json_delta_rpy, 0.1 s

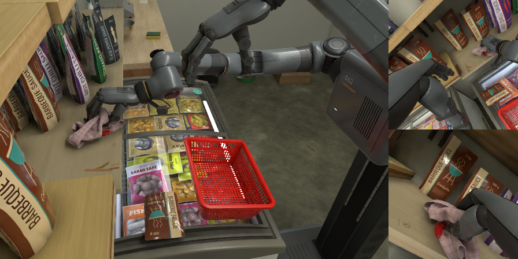R 869 -64 1172, 62 8 -78, 78 -2 62, 1, tips 17 38 123, 24 56 125, 6 55 126, -13 48 121. L 591 130 1400, 0 0 -100, -100 0 0, 96, tips 17 13 122, 29 -106 123, 6 -107 125, -18 -107 121. Camera 731 603 1637, -15 -78 -61, -98 19 1

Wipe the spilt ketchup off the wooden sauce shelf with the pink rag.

{"right": {"position": {"x": 0.0, "y": 0.2, "z": 9.0}, "grip": 0.00}, "left": {"position": {"x": -0.1, "y": 0.3, "z": 0.0}}}
